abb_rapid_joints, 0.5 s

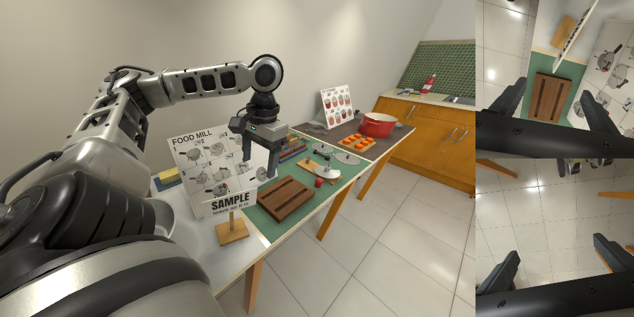R joints 10 130 22 109 -40 102 -151, 282 -320 432, 0 0 -100, 0 100 0, 110. L joints 118 67 -101 119 107 -98 46, 362 279 262, 0 -1 -100, 9 100 -1, 80. Torso joints 475. Base. Head 48 34. Camera 99 66 505, 55 62 -56, 74 -67 0
T_ROB_R: MoveAbsJ [10.2,130.0,22.0,108.9,-40.2,102.5,-150.8], vmax, fine, tool0;
T_ROB_R: g_MoveTo 110.0;
T_ROB_L: MoveAbsJ [118.2,67.4,-101.3,118.5,106.7,-97.6,46.3], vmax, fine, tool0;
T_ROB_L: g_MoveTo 80.0;
Set_torso [474.9];
Set_base [0.0,0.0,0.0];
Set_head [48.0,34.0];

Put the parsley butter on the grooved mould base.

T_ROB_L: MoveAbsJ [116.4,92.7,-100.7,127.6,98.5,-103.3,30.3], vmax, fine, tool0;
Set_base [0.3,-0.1,0.0];
Set_head [47.9,34.0];
